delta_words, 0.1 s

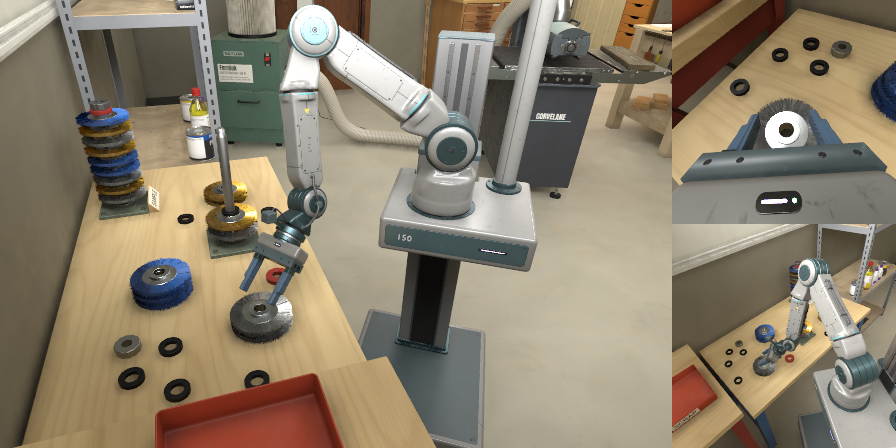R -157 646 778, -44 64 -63, -81 0 58, 70. Base. Camera 730, 1 52 85, 100 -1 0

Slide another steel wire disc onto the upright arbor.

R down 9 B500500500
